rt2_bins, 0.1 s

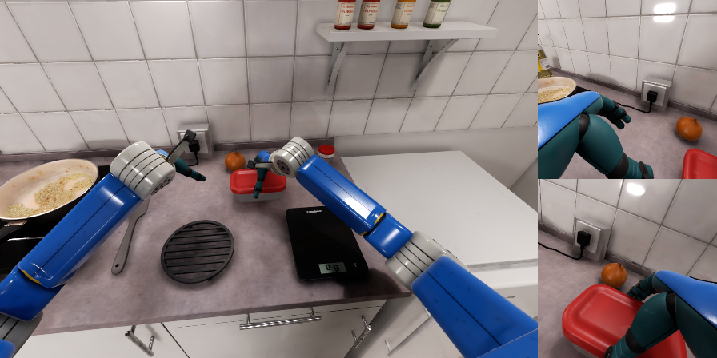R 696 -14 62, 10 38 -92, 100 -1 10, 96, tips 15 -14 122, 21 99 126, 4 97 126. L 625 153 161, 48 -44 -76, -66 -75 2, 70, tips 15 -5 124, 21 -89 126, 4 -89 126. Camera 135 -7 543, 76 -6 -65, -9 -100 0

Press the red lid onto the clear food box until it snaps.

0 128 128 126 128 128 128 38 129 130 128 128 127 128 127 129 127 128 128 128 128 128 128 70 128 128 128 128 128 128 128 128 128
